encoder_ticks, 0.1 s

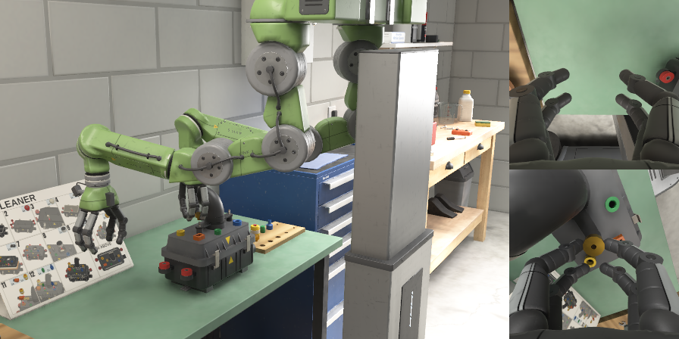R joints -36 -9 69 46 131 133 17, 439 63 986, 0 0 -100, -87 50 0, 22, tips 18 -19 147, 18 19 147, -18 15 146, -18 -14 146. L joints 19 -10 72 39 135 127 -154, 502 340 972, 0 -1 -100, 0 -100 1, 63, tips 19 39 147, 18 -40 147, -18 -40 146, -18 39 147. Torso joints 825. Base. Camera -584 1255 1480, 55 -80 -23, -82 -57 1
1639,1946,2829,2571,3536,3565,2237,22,18,-19,147,18,19,147,-18,15,146,-18,-14,146,2263,1938,2869,2490,3588,3494,295,63,19,39,147,18,-40,147,-18,-40,146,-18,39,147,825,0,0,2048

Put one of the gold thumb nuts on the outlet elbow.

1638,1948,2813,2575,3545,3551,2246,7,18,-17,146,18,16,146,-18,16,146,-18,-15,146,2263,1939,2869,2490,3588,3494,295,63,19,39,147,18,-40,147,-18,-40,146,-18,39,147,825,0,0,2048
